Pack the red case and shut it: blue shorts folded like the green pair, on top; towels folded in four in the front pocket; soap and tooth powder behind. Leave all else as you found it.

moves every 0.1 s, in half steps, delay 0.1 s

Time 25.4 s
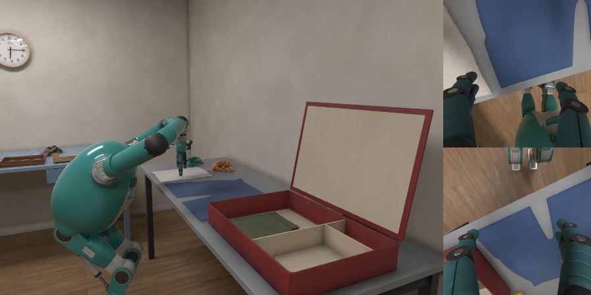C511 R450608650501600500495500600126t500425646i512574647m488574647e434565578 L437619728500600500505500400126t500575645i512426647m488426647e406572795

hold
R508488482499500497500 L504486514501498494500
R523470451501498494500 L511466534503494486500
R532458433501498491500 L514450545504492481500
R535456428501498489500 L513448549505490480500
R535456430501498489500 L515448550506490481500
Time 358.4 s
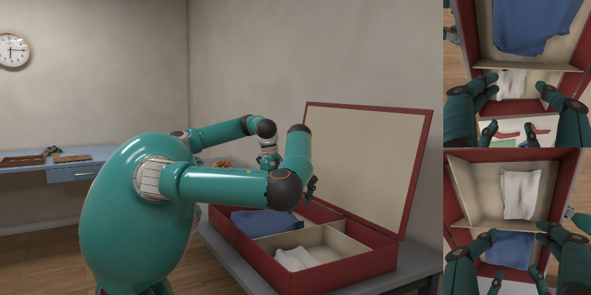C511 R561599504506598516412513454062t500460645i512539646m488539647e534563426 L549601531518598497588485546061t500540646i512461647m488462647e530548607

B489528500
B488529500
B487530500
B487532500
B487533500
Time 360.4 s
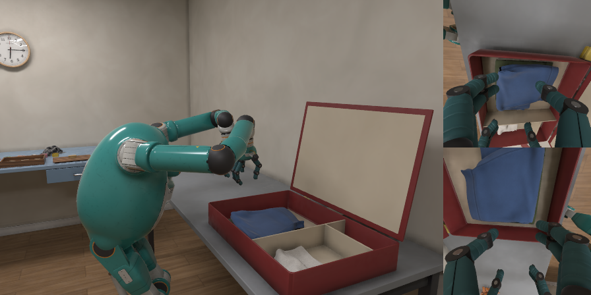C511 R526599581506598516412513454062t500460645i512539646m488539647e499563504 L513601608518598497588485546061t500540646i512461647m488462647e494548684

B484541500
B483541501
B483541501
B484540500
B484540500
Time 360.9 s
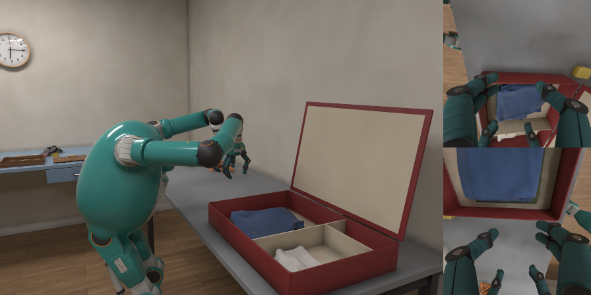C511 R515599603506598516412513454062t500460645i512539646m488539647e489563525 L503601630518598497587485546061t500540646i512461647m488462647e483548706

B484539500
B484539500
B485538500
B485537500
B485536500
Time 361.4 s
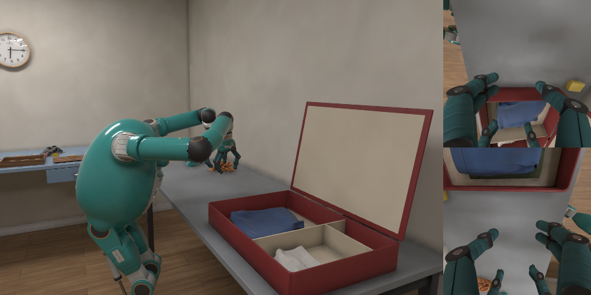C511 R506599624506598516412513454062t500460645i512539646m488539647e479563546 L493601651518598497587486546061t500540646i512461647m488462647e474548726

B485536501
B486535501
B487534500
B487533500
B487531500
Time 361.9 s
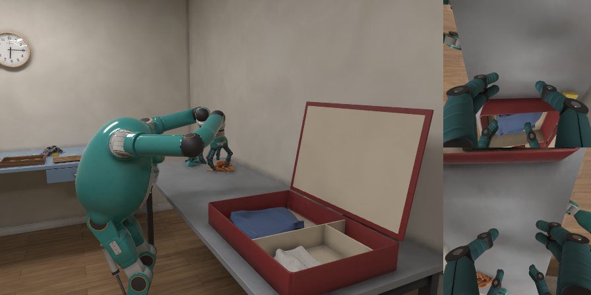C511 R498599642506598516412513454062t500460645i512539646m488539647e471563564 L485601669518598497587486546061t500540646i512461647m488462647e465548745

B488530500
B488529500
B489528500
B490526500
B490524500
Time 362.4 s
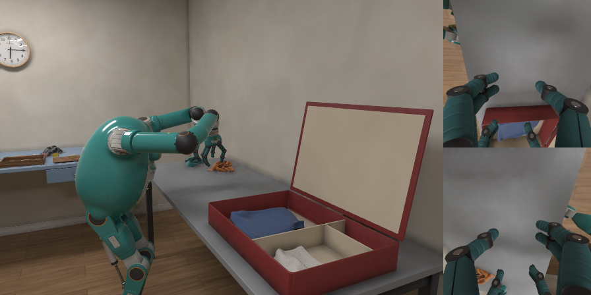C511 R490599657506598516412513453062t500460645i512539646m488539647e464563579 L478601684518598497587486546061t500540646i512461647m488462647e458548760

B490523501
B491522501
B492520500
B493518500
B494516500
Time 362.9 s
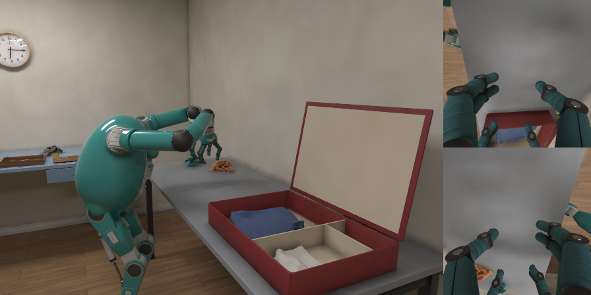C511 R485599669506598516412513453062t500460645i512539646m488539647e459563591 L472601696518598497587486547061t500540646i512461647m488462647e453548771

R501500498 B494515500
B494513500
B495512500
B496510500
B497508500
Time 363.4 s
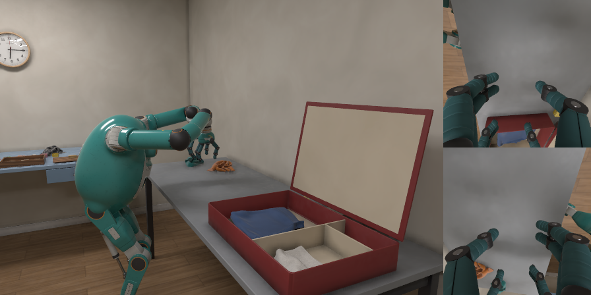C511 R482599675506598516412513453062t500460645i512539646m488539647e455563597 L469601702518598497587485547061t500540646i512461647m488462647e449548778

B498506500
B499504500
hold
hold
hold
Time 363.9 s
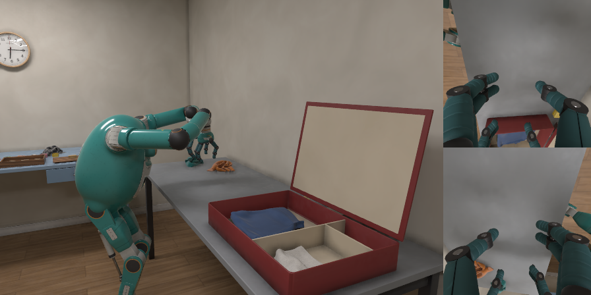C511 R481599677506598516412513453062t500460645i512539646m488539647e455563599 L468601704518598497587486547061t500540646i512461647m488462647e449548780

R503500499507500504500t500501500i500499500m500499500 L499504538502514501500t500499500i500501500m500501500
R506500501513500510500i500500501m500499500 L499506578503528502500
R506502501514500512500t500505500i500496500m500496500 L501508595502534504500t500495499i500504499m500504499
R506502501515500511500t500502500i500497500m500497500 L500508592502536504500t500498500i500502500m500502500
R507502500515500511500t500507499i500494499m500495499 L498508591504536505500t500494499i500505499m500505499
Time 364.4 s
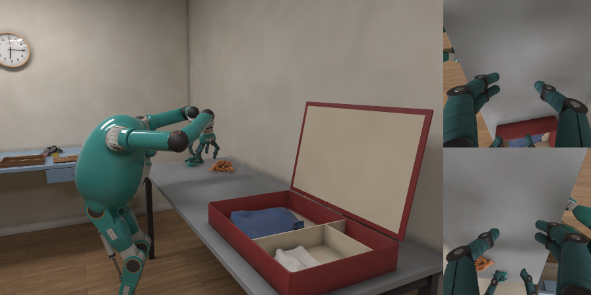C511 R483599677499596526412511455056t500463645i512537647m488536647e454566597 L469603722515599495596486525056t500537645i512464646m488464646e440551797

R508502498515500511500t500501500i500498500m500499500 L498508591504534505500t500499500i500501500m500501500
R507502500515500511500 L500508592505534503500
R506502501515500511500t500500501m500500501 L500506592505536503500t500500501i500500501m500500501e438500559
R507502500515500511500t500500501m500499500 L500506592504536505500e438496552
R507502500515500511500t500501500m500499500 L501508591502534504500e436494547
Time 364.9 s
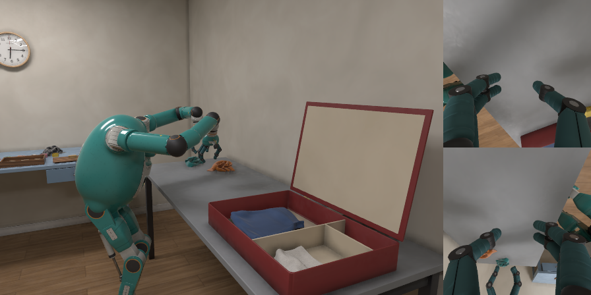C511 R484600678489591539411508456053t500465646i512535646m488535647e452570594 L469604747510599495599489492053t500535646i512465647m488465647e424552814

R507502500516500512500t500504499i500496500m500497500 L498508591503534502500t500496499i500504499m500503499e437498542
R507502500516500512500t500502499i500497500 L498506591505536503500t500499500i500501500m500501500e443498534
R507502500515502511500t500505499i500496499m500496499 L500508592504536505500t500496499i500503499m500503499
R507502500515502511500t500501500i500498500m500498500 L501508591503534502500t500500501i500501500m500500501
R507502500515500511500t500503500i500497500m500497500 L501506591503534502500t500496500i500503500m500503500
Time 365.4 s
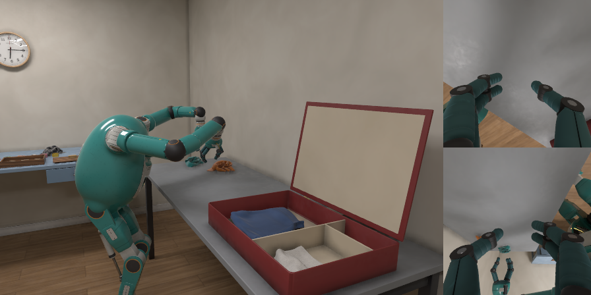C511 R486600678480583552410505457045t500469645i512531646m488531646e451575593 L469607772506600495592493461047t500532645i512468646m488468646e409551823

R507502500515500511500t500499501i500501501m500501501 L499508590505536503500t500499500
R506502501515500511500t500503500i500498500m500498500 L498508591505536503500t500495499i500503500m500504499
R506504501515500511500t500500501i500499500m500499500 L498508591503534502500t500499500i500500501m500501500
R506502501515500511500t500504499i500497499m500496499 L499506590503534502500t500501500i500501500m500501500
R507502500515500511500t500501500i500500501m500499500 L501506591505536503500t500501500m500499500
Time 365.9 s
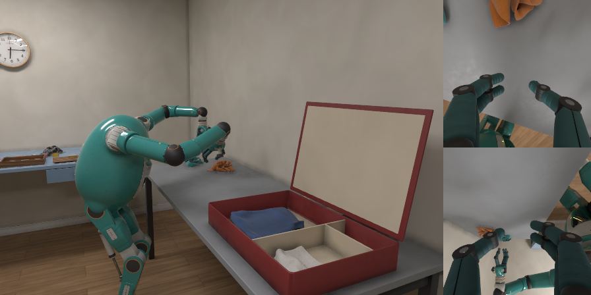C511 R488600678472573563409502458041t500471645i512529646m488529646e451580593 L469609797502600497574496433042t500529645i512470647m488470646e399550827

R507502500515500511500i500499500m500499500 L500508592505536503500m500502500
R506504501515500511500t500499500 L500508585503532502500i500501500
Rt500499500i500499500 L498504552503520502500i500501500
R502500501503500502500 L499502518
R501498498
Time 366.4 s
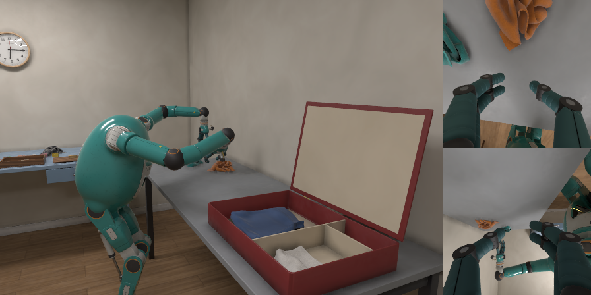C511 R489600678468564570409500458040t500471645i512528647m488528646e450584594 L469610814500600500558500418041t500529645i512472647m488472646e396550828

L501500498500500500500
hold
L500500500500498500500
L501506503500486500500
L503514506500472500500
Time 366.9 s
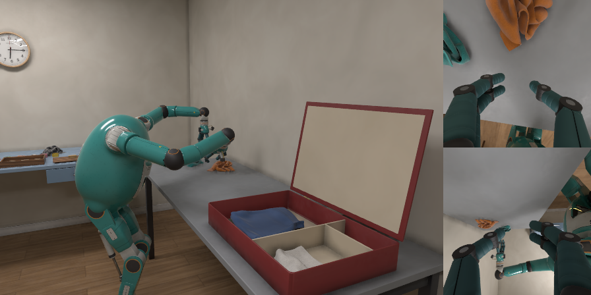C511 R489600678468564570409500458040t500471645i512528647m488528646e450584594 L469610814500600500561500421041t500529645i512472647m488472646e396551828

L505516507500464500500
L505516507500464500500
L505516507500464500500e504496498
L504516509500464500500
L505514507500464500500
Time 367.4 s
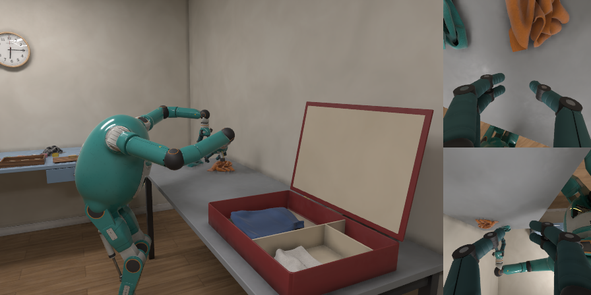C511 R489600678468564570409500458040t500471645i512528647m488528646e450584594 L471615816500600500584500445041t500529645i512472647m488472646e397551828

L503518506500464500500
L505516507500464500500
L504516509500466500500
L504516509500466500500
L504516509500464500500
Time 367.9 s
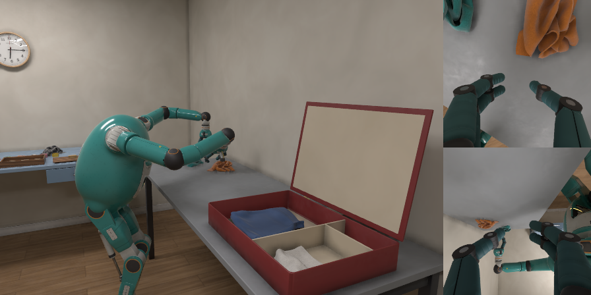C511 R489600678468564570409500458040t500471645i512528647m488528646e450584594 L472619818500600500597500476041t500529645i512472647m488472646e398552828

L505514507500464500500
L505514507500464500500m500499500
L503516506500464500500
L502516508502466501500
L504516509502466501500
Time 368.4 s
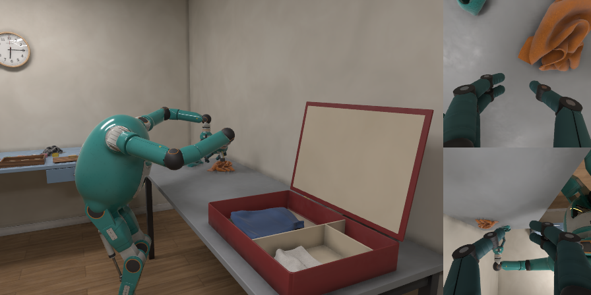C511 R489600678468564570409500458040t500471645i512528647m488528646e450584594 L473623820500600500600500509041t500529645i512472647m488472646e399554828

L505516507500464500500
L505516507500464500500
L505516507500464500500
L505516507500464500500
L502516508500466500500
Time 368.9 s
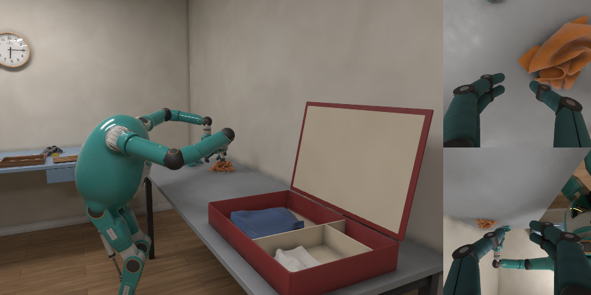C511 R489600678468564570409500458040t500471645i512528647m488528646e450584594 L474628822500600500591500542041t500529645i512472647m488471646e401556827

L502516508500466500500
L505516507500464500500
L505516507501464498500
L504516509501466498500
L504518509500468500500
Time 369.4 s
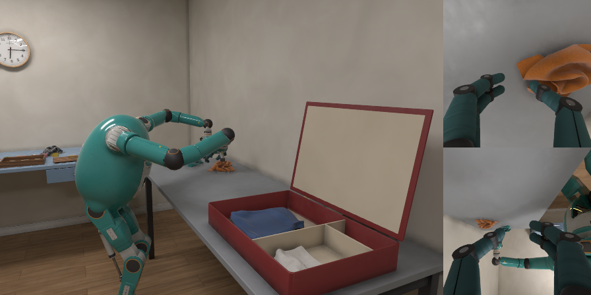C511 R489600678468564570409500458040t500471645i512528647m488528646e450584594 L475632824500600500572500569041t500529645i512472647m488471646e402558827

L504524509500470500500
L505526507500470500500
L505524507500470500500
L504524509500470500500
L504526509500472500500
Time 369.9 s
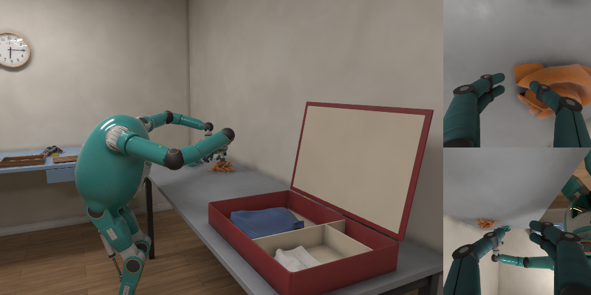C511 R489600678468564570409500458040t500471645i512528647m488528646e450584594 L476639827500600500550500587041t500529645i512472647m488471646e404561827

L505526507500472500500e509502496
L505524507500470500500e509502496
L505524507500470500500
L502524508500472500500
L501516505500484500500
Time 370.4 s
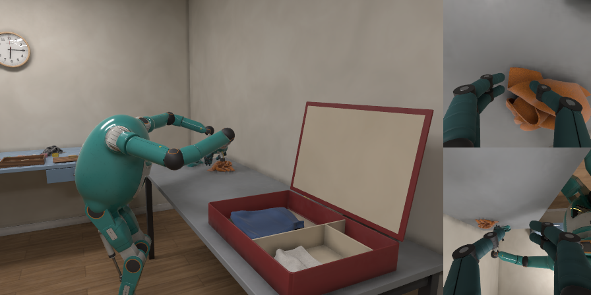C511 R489600678468564570409500458040t500471645i512528647m488528646e450584594 L477646829500600500525500597041t500529645i512472647m488471646e407563826

L501504503500494500500
L500500500
hold
hold
L500508500
L500516500
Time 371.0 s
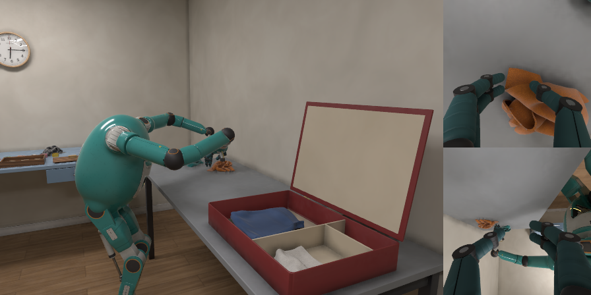C511 R489600678468564570409500458040t500471645i512528647m488528646e450584594 L478646829500600500522500598041t500529645i512472647m488471646e407564826

L502522501
L503522499
L503520499
L501520498
L500516500
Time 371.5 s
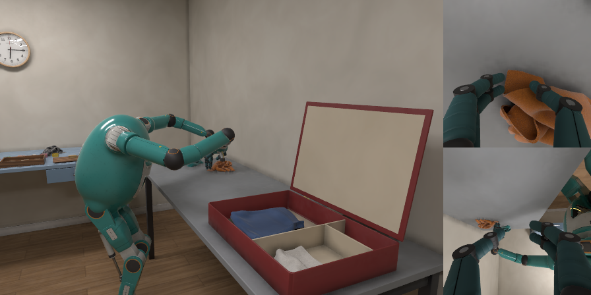C511 R489600678468564570409500458040t500471645i512528647m488528646e450584594 L478652829500600500522500598041t500529645i512472647m488471646e408566825

L500510500
L500508500
L500508500
L500508500
L500508500
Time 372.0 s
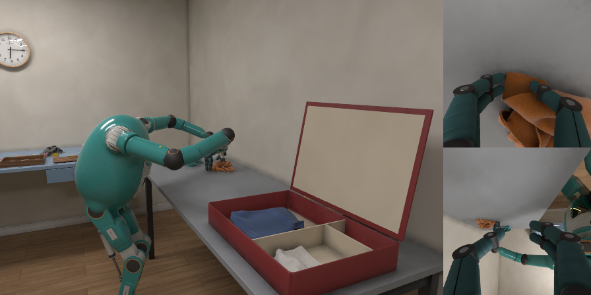C511 R489600678468564570409500458040t500471645i512528647m488528646e450584594 L478655829500600500522500598041t500529645i512472647m488471646e409568825

hold
Lt500501501
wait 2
Lt500497500i500503500m500503500
Lt500489497i500509498m500509498
Lt500481494i500515496m500514496
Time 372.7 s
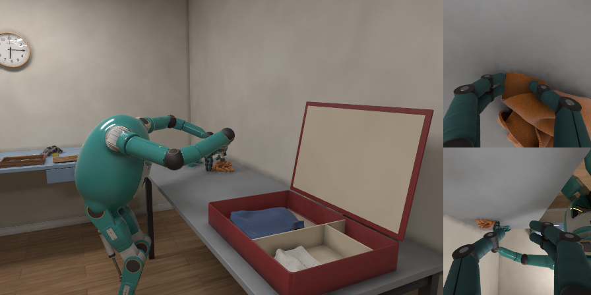C511 R489600678468564570409500458040t500471645i512528647m488528646e450584594 L478655829500600500522500598034t500526645i512475646m488474646e409568825

Lt500484495m500512497
Lt500491498i500508498m500508499
Lt500500502i500502501m500503501
Lt500502502m500500501
Lt500504502i500499501m500498501
Lt500508503i500496502m500495502
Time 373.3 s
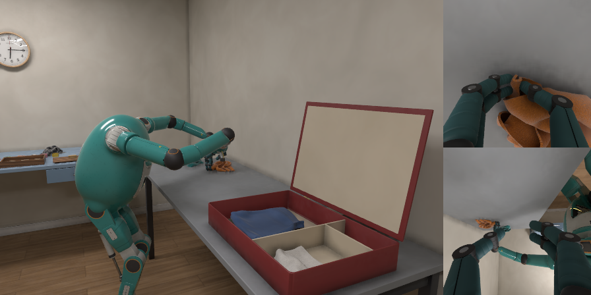C511 R489600678468564570409500458040t500471645i512528647m488528646e450584594 L478655829500600500522500598011t500513642i512485645m488485644e409568825

Lt500510503i500493501m500493502
Lt500510503i500494501m500494502
Lt500509503
Lt500504502i500499501m500500501
Lt500497500i500504500m500504499
Lt500490497i500509498m500509497
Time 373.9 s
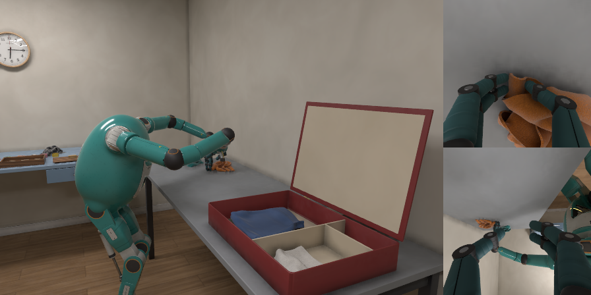C511 R489600678468564570409500458040t500471645i512528647m488528646e450584594 L478655829500600500522500598026t500521645i512478647m488479647e409568825

Lt500487495i500511496m500511496
Lt500488496i500509497m500509497
Lm500506499
Li500505499m500505499
Lt500494499i500506499m500506499
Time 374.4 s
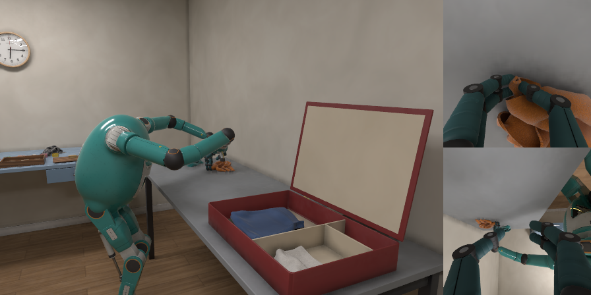C511 R489600678468564570409500458040t500471645i512528647m488528646e450584594 L478655829500600500522500598004t500510642i512488644m488489644e409568825

Lt500492497i500508498m500507498
Lt500487494i500511496m500510496
Lt500485493i500514495m500513495
Lt500482491i500515494m500514494
Li500515494m500515494
Lt500481490i500516493m500515493
L500502500
Lm500515493
Li500516493
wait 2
Lm500516493
hold
Lt500481489
hold
L500500500
L501484498
L500468496
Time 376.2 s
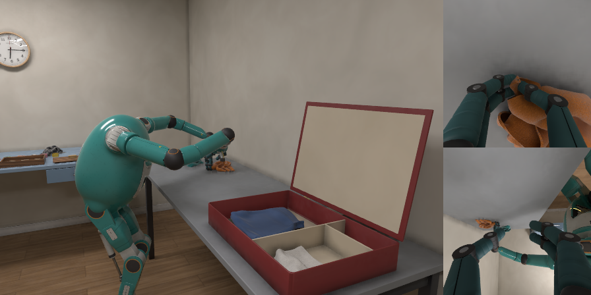C511 R489600678467564570409500458040t500471645i512528647m488528646e450584594 L478654829500600500522500598000t500508642i512491644m488492645e409567825

L500458496
L498458496
L498460496
L499458495
L498444487498504499500
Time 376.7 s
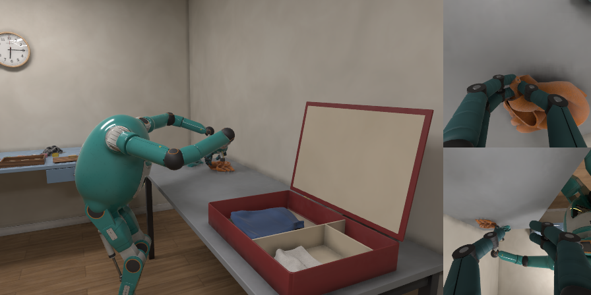C511 R489600678468564570409500458040t500471645i512528647m488528646e450584594 L478643827500600500522500598000t500508642i512491644m488492645e406562826

L496432479497510498500
L494426474497512498500
L495428472497512498500
L497426473495512497500
L493428475494510499500
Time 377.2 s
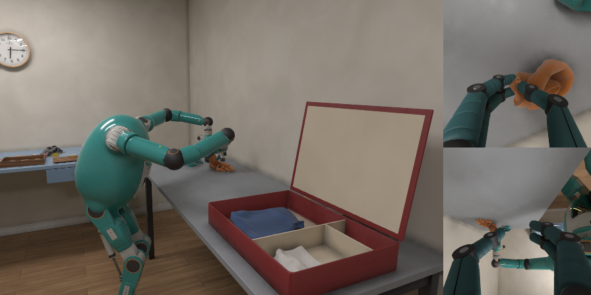C511 R489600678468564570409500458040t500471645i512528647m488528646e450584594 L477624821502600497532502595000t500508642i512491644m488492645e401555827

L494428474496510500500
L496426475497512498500
L494426474495512497500i500516493
L495428472495512497500
L498430460495514497500
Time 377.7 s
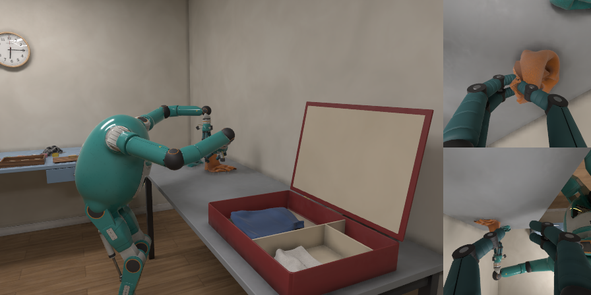C511 R489600678468564570409500458040t500471645i512528647m488528646e450584594 L475604814504600492542505591000t500508642i512491644m488493645e398550827

L499434446493516496500t500480489
L498436439492518493500
L499436437492518493500e504480493
L498436439492518493500m500516492e508484493
L498436439492520493500e514488492
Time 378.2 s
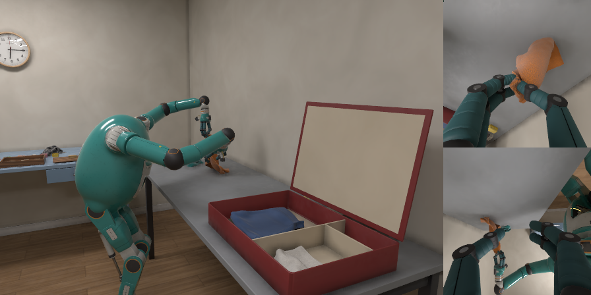C511 R489600678468564570409500458040t500471645i512528647m488528646e450584594 L475586798508599485556508582000t500507642i512491644m488492645e400545826

L498438439492520493500
L500436440492518493500
L500436440492518493500
L500440440492518493500
L500452444492516493500
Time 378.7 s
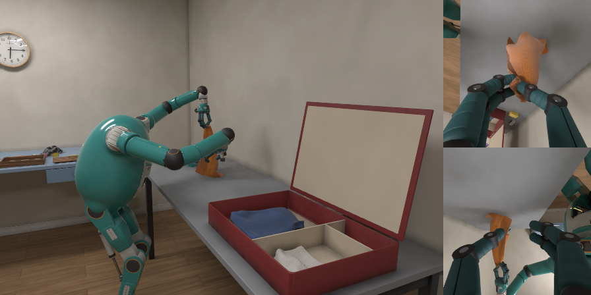C511 R489600678468564570409500458040t500471645i512528647m488528646e450584594 L474569781511597477570509571000t500507642i512491644m488492645e405543823

L501464450493512492500
L503470451493510492500
L503472451493510492500
L503472451492512493500
L503472451491512492500
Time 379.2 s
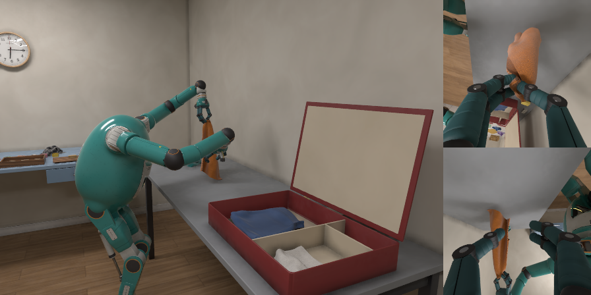C511 R489600678468564570409500458040t500471645i512528647m488528646e450584594 L475560767515594470578508562000t500507642i512491644m488492645e410541820

L502472453492512491500
L502472453493510492500
L503472451493510492500
L503472451492512491500i500517493e514488487
L503472451492512491500
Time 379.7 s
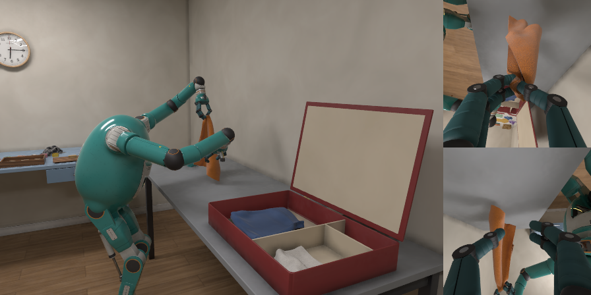C511 R489600678468564570409500458040t500471645i512528647m488528646e450584594 L475553754519590461584506553000t500507642i512491645m488492645e415539816

L503472455493510492500
L502484473496506495500i500517492
L501494491
hold
hold
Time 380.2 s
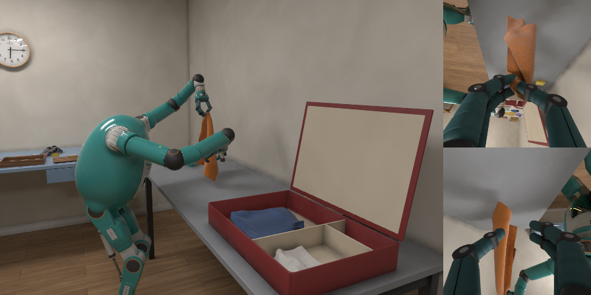C511 R489600678468564570409500458040t500471645i512528647m488528646e450584594 L476549748520588458587504549000t500507642i512491645m488492645e417538814

hold
hold
hold
hold
hold
